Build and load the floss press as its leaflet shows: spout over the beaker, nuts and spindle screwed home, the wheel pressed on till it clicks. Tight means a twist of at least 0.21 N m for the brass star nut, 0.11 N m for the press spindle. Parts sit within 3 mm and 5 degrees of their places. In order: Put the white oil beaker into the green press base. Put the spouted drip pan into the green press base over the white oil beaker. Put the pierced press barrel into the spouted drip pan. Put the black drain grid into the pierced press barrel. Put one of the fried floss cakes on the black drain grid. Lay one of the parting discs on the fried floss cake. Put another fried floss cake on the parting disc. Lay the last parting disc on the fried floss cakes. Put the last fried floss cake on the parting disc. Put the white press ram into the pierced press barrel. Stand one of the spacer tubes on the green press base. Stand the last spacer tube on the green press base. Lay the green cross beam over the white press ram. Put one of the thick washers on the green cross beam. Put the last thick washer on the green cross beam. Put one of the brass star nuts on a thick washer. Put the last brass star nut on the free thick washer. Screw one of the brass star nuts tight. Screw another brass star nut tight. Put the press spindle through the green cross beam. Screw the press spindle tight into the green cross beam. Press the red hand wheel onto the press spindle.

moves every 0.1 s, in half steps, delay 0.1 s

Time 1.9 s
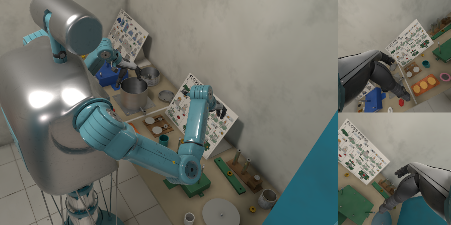C542 R567710475500600500581500559096t515488623i521606624m504606625e533691395 L477708527500600500419500441096t515512623i521394624m504394625e410714516

hold
B505499496
B516497488
B526495481
B527494480
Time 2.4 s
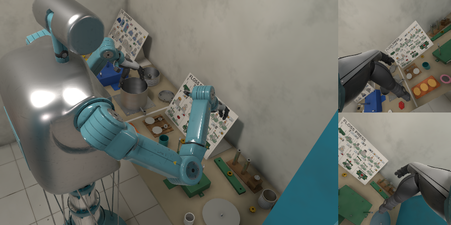C542 R571710473500600500582500557096t515488623i521606624m504606625e535691394 L482708528500600500418500443096t515512623i521394624m504394625e414714518

B517497488
hold
hold
hold
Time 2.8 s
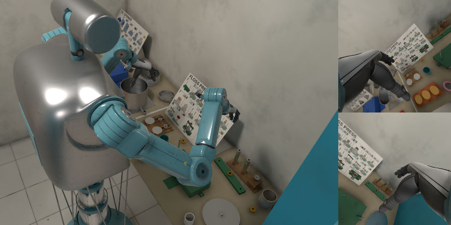C542 R579710472500600500584500554096t515488623i521606624m504606625e541691394 L492708529500600500416500446096t515512623i521394624m504394625e425714522

hold
hold
hold
hold
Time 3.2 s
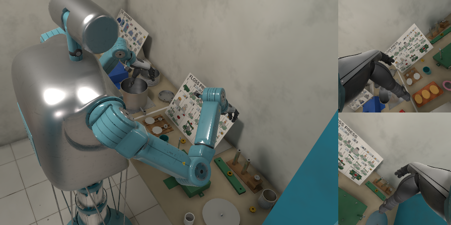C542 R579711472500600500584500554096t515488623i521606624m504606625e540691394 L492708529500600500416500446096t515512623i521394624m504394625e424714522

R498502501 L497502499
R503512501e495518504 L503512501e500512500
R502528499e493540508 L503528501e502526504
R499544498e491556509 L500542500e499538507
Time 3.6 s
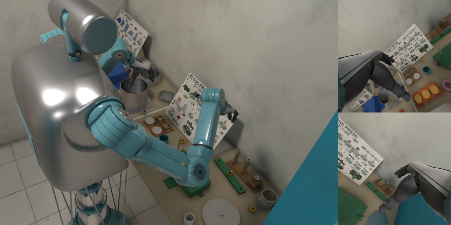C542 R579712472500600500584500554096t515488623i521606624m504606625e540692394 L492710529500600500416500446096t515512623i521394624m504394625e424715522

R498552501e489560509 L500552500e491542509
R501554502e491558509 L500554500e487542510
R500550500e494554507 L500548500e491540513
R500542500e496550506 L500540500e500538515
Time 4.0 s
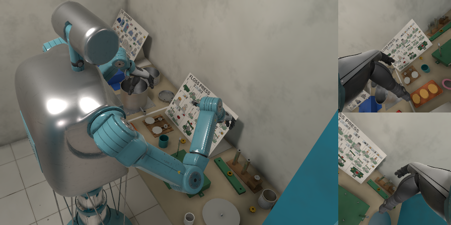C542 R579723472500600500584500554096t515488623i521606624m504606625e538704396 L492721529500600500416500446096t515512623i521394624m504394625e422724523

R500540500e497550508 L503540501e502538514
R500542500e495552509 L503546501498500501500e502540510
R500538500e496552511 L501544502e505542506
R500526500e499546513 L501532502499500503500e516540506
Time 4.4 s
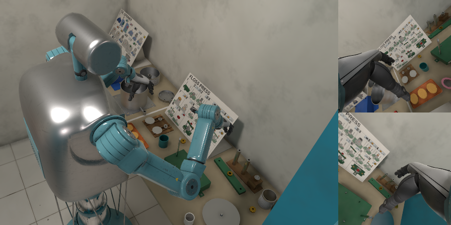C542 R579732472500600500584500554096t515488623i521606624m504606625e537715397 L492731529499600499416499446096t515512623i521394624m504394625e422732526

Re499528512 Le512522503
hold
hold
L499504498500500500500
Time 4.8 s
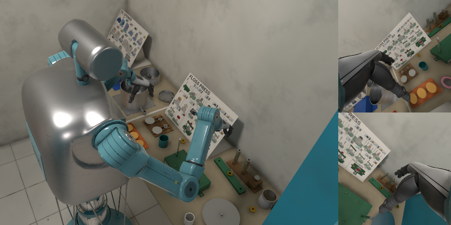C542 R579734472500600500584500554096t515488623i521606624m504606625e536722399 L492733530499600499416499446096t515512623i521394624m504394625e424737527

hold
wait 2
Ri501500500m501500500
Ri502500500m502500500
Ri502500500
